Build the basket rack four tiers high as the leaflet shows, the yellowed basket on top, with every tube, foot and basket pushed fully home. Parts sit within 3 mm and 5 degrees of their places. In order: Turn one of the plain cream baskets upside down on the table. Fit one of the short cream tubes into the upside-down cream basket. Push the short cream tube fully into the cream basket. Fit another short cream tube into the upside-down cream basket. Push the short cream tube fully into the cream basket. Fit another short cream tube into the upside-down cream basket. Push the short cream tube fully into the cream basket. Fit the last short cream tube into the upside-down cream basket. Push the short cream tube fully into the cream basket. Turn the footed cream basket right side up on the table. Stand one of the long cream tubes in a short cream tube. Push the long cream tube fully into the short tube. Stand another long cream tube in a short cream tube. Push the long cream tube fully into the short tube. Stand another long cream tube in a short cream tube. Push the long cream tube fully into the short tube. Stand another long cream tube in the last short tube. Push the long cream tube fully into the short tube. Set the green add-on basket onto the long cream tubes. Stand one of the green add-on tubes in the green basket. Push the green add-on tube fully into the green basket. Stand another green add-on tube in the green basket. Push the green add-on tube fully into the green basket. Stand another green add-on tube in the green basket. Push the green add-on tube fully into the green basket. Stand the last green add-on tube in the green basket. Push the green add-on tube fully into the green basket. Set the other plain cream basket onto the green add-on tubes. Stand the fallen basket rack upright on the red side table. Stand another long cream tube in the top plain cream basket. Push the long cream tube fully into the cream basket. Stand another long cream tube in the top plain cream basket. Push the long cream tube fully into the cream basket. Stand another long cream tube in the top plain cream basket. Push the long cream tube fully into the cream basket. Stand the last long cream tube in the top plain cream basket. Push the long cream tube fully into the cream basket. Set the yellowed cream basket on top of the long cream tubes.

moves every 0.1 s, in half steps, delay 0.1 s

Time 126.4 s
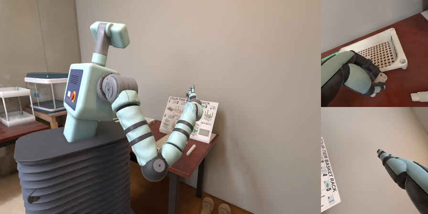C513 R550540460557536574479419555025t547587562i522620582m504629586e491577365 L450603563526595483480488403012t513476604i520451606m505452605e360573537

L577464460492512477500
L573462459494512478500
L572458456494512478500
L571456454494512478500
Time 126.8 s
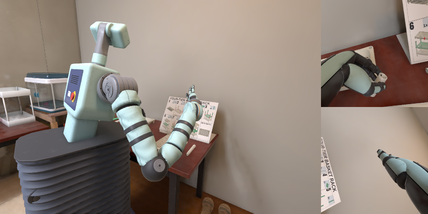C513 R550540460557536574479419555025t547587562i522620582m504629586e491577364 L468595555540588476470488405012t513476604i520451606m505452605e371577537

L568454455493512480500
L567452454493514480500
L561450452493514480500e549500503
L553452455495512481500t501485495m500506497e545498501
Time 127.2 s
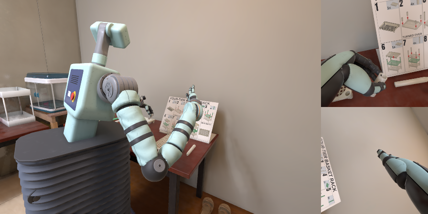C513 R550540460557536574479419555025t547587562i522620582m504629586e491577364 L484585544550580467459489410012t513476604i520451606m505452605e383579536

L538464466497508486500
L524476479498506490500
L511486489t500487497i499507498m500505498
Lt500490497i499506498m500504498
